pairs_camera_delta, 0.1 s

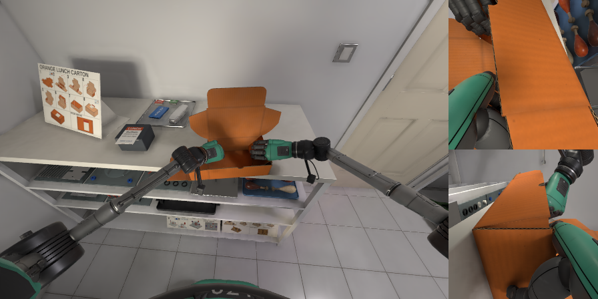R 149 17 672, -38 -2 93, -93 6 -37, 46, tips 14 18 124, 21 81 126, 4 77 125, -12 75 121, -28 78 109. L -53 30 677, -23 7 97, -93 27 -24, 0, tips 17 -37 107, 19 -56 108, 6 -46 61, -10 -43 56, -22 -42 51. Base. Head 3 43. Camera 1426, 0 -71 -70

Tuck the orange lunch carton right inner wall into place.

R: position x=-3 y=+8 z=+9 rotation rx=+1.8 ry=-1.0 rz=+0.0 grip=-17 thumb thumb_x=+1 thumb_y=+12 thumb_z=-2 index index_x=+0 index_y=-3 index_z=+0 middle middle_x=+0 middle_y=-1 middle_z=-1 ring ring_x=+0 ring_y=-1 ring_z=+0 little little_x=+0 little_y=+0 little_z=+0 | L: position x=-2 y=-10 z=-7 rotation rx=-0.1 ry=-0.1 rz=+0.0 grip=+8 thumb thumb_x=+1 thumb_y=+9 thumb_z=-1 index index_x=-1 index_y=-9 index_z=+0 middle middle_x=+0 middle_y=+2 middle_z=+4 ring ring_x=+0 ring_y=+1 ring_z=+4 little little_x=+0 little_y=+1 little_z=+1 | base forward=+0 left=+0 turn_left=+0.0
